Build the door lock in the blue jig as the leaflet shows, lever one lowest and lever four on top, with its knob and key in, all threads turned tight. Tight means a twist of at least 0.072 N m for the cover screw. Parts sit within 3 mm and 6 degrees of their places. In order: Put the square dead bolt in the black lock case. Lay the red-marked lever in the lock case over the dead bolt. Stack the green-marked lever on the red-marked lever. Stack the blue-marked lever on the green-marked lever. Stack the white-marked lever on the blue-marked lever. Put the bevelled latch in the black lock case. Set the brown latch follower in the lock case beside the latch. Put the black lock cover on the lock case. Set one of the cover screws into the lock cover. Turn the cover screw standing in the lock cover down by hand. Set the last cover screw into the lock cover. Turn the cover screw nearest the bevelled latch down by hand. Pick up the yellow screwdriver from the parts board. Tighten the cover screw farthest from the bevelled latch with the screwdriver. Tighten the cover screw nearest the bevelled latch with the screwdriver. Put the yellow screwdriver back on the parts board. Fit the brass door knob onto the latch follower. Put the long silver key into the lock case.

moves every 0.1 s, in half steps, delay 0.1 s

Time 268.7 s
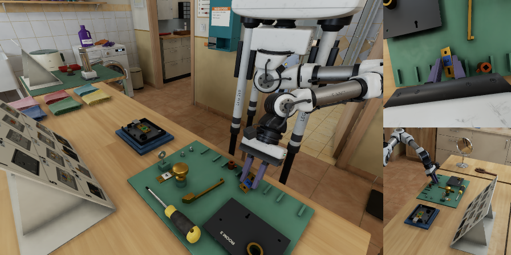C532 R539605344467587465428501569025e645538382

R481498482501500501496
R477500478
R474502478
R478504482500500500496
R484504485
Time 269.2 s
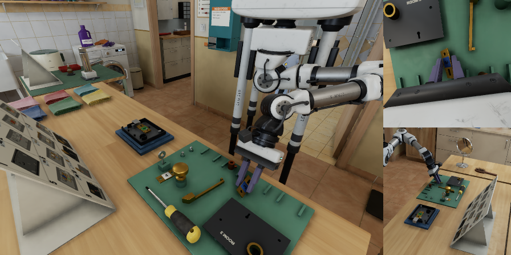C532 R533605339466588465428500569018e640539377

R493502490500500500496
R498502496
R500502500500500500496
hold
R500500500500500500497
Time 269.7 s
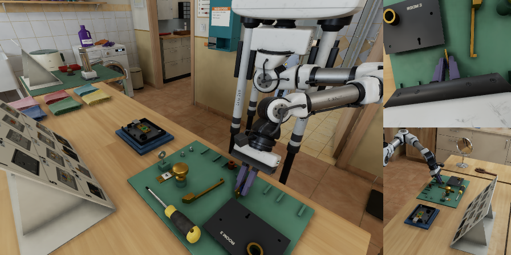C532 R532606338467588465428500569010e639539376

hold
R500496500500500500497
R500488500
R500484500
R500484500
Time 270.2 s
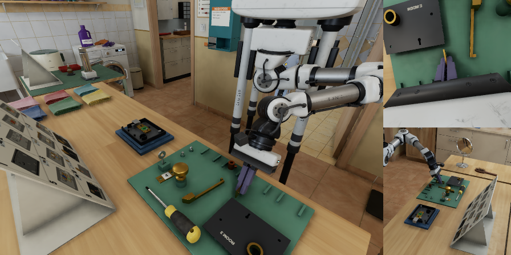C532 R532604338467588465428500569003e639538376

R500490500
R500494500500500500506
R500498500
hold
hold
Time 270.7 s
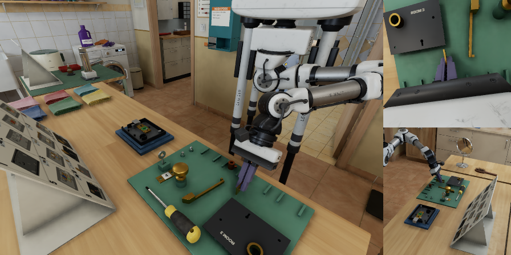C532 R532602338467588465428500569003e639537376

hold
R500500500500500500490
hold
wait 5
R497498497499500499500
R493496496496500496500
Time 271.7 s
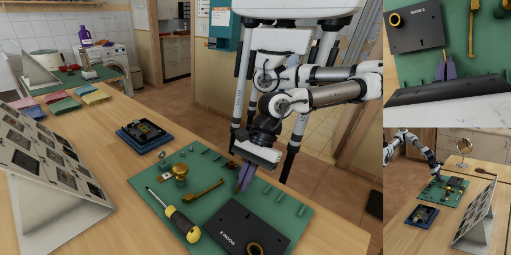C532 R532602338467588465428500569003e639537376

R491498495490500490500
R490498496484500482500
R492500500478500476500
R492500503474500475500e448478470
R494500503477500478500e457500470
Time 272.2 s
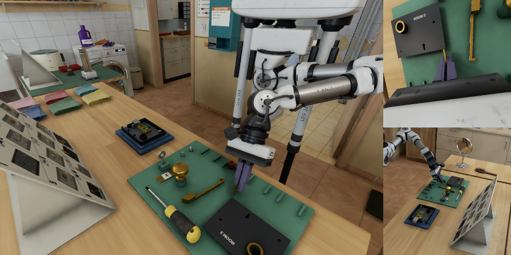C532 R530602337479586454429519568003e629531370

R496502502481498482500
R499502501488498489500
R499500501496500496500
hold
hold
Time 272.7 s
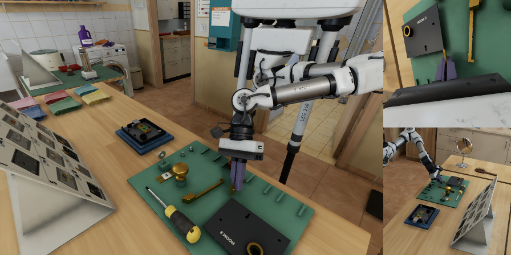C532 R529603337488582444432534565003e623530367

R500500500500500500537
hold
hold
hold
hold
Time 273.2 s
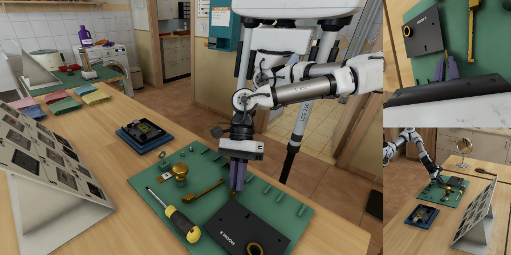C532 R529602337488582444432534565024e623530367

hold
hold
hold
hold
hold
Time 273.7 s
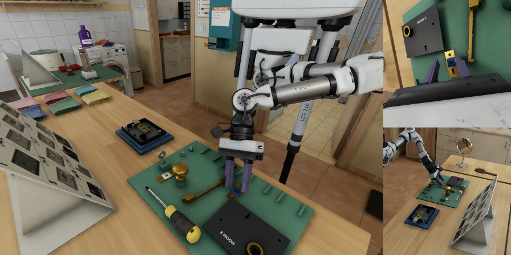C532 R529602337488582444432534565040e623530367

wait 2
R500500500501500501500
R500500503506500506500
R500502506510500510500
R500506508517500517500
R500510508522500524500
R499510507523500525500
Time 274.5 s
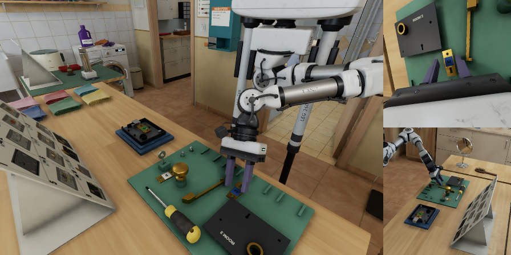C532 R529604339478586454429518568040e630536370

R497508506520502522500
R496506504515502517500
R497506503510500512500
hold
hold
